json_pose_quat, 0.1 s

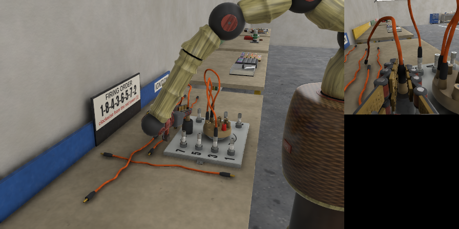R 535 -283 129, -48 -86 -14, -87 49 -1, 13. Base. Camera 626 872 572, -2 -93 -37, -100 2 1
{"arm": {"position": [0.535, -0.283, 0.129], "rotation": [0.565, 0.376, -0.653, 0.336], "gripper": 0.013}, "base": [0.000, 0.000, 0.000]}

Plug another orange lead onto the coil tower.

{"arm": {"position": [0.536, -0.283, 0.130], "rotation": [0.565, 0.375, -0.653, 0.336], "gripper": 0.027}}
